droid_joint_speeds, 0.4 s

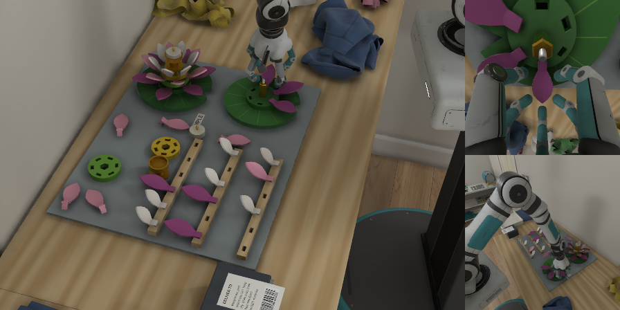R joints 20 43 116 -36 23 81, 476 -209 60, -4 -23 -97, 40 -89 20, 60, tips 0 -51 146, 42 -14 145, 16 22 144, -22 30 147, -25 -8 144. Torso joints 749. Base. Camera 556 1301 1246, 0 -71 -71, -100 -3 3

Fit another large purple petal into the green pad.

[0.00, 0.00, 0.00, 0.00, 0.00, 0.00, 0.65, 0.000, 0.017, 0.002, -0.005, 0.001, 0.002, -0.002, -0.003, 0.004, 0.000, 0.000, 0.000, 0.003, 0.002, 0.004, 0.000, 0.000, 0.000, 0.000]
